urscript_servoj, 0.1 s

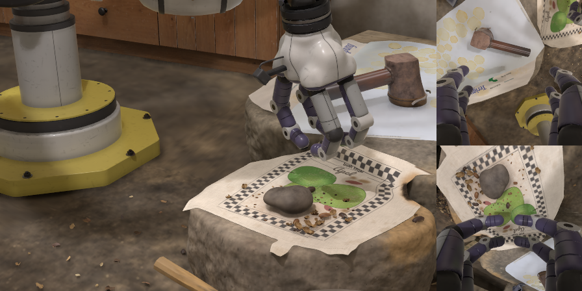R joints 99 11 -85 59 85 -79 -115, 962 -42 283, 5 16 -99, -95 32 0, 22, tips 29 -24 210, 29 24 210, -29 24 211, -29 -24 211. L joints 115 42 -85 103 -83 98 -36, 751 273 498, 0 0 -100, -15 -99 0, 202, tips 29 117 235, 29 -117 235, -29 -117 235, -29 117 235. Torso joints 103. Camera 1685 -1052 813, -65 66 -39, 72 69 -3
servoj([1.7272, 0.1951, -1.4799, 1.0272, 1.4784, -1.3836, -2.0012]) # right
rq_move(227) # right
set_thumb([0.029, -0.024, 0.210]) # right
set_index([0.029, 0.024, 0.210]) # right
set_middle([-0.029, 0.024, 0.211]) # right
set_ring([-0.029, -0.024, 0.211]) # right
servoj([2.0000, 0.7275, -1.4761, 1.7973, -1.4493, 1.7165, -0.6343]) # left
rq_move(0) # left
set_thumb([0.029, 0.117, 0.235]) # left
set_index([0.029, -0.117, 0.235]) # left
set_middle([-0.029, -0.117, 0.235]) # left
set_ring([-0.029, 0.117, 0.235]) # left
set_torso([0.103])

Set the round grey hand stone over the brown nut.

servoj([1.7273, 0.1945, -1.4797, 1.0261, 1.4789, -1.3842, -2.0021]) # right
rq_move(223) # right
set_thumb([0.029, -0.029, 0.216]) # right
set_index([0.029, 0.030, 0.216]) # right
set_middle([-0.029, 0.029, 0.215]) # right
set_ring([-0.029, -0.029, 0.215]) # right
